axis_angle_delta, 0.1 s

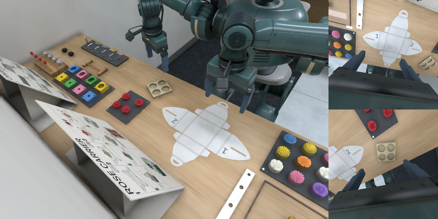R 337 -262 166, 0 0 -100, -31 -95 0, 110. L 415 72 216, 0 0 -100, 0 -100 0, 98. Base. Camera 806 226 659, -45 -47 -76, -64 76 -9

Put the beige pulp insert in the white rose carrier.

right position: -0.3 -1.2 -4.8; rotation: 0.00 0.00 -1.00 7.5
left position: -2.2 4.2 -2.8; rotation: 0.07 -0.24 -0.97 0.1; gripper: 9.2
base: 0.0 0.0 0.0
